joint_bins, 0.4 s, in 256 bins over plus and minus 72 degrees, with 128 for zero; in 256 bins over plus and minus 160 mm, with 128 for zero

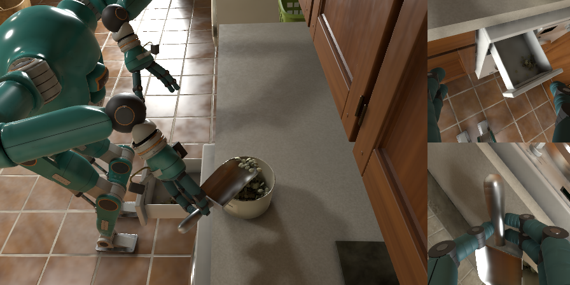R joints 134 116 -99 107 -106 70 66, 530 -562 106, 53 -33 -78, -54 58 -61, 10, tips 0 -13 145, 12 13 145, -12 13 146. L joints 139 31 -78 117 -105 71 10, 387 -169 87, 43 -41 -81, -45 -87 20, 126, tips 0 75 145, 12 -74 147, -12 -74 147. Torso joints 371. Camera 594 -953 677, -5 71 -70, 100 3 -5

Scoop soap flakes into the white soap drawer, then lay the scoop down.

128 134 129 131 134 123 112 0 128 128 128 128 128 128 128 128 128 128 128 128 128 128 128 128 255 128 128 128 128 128 128 128 128 128 128
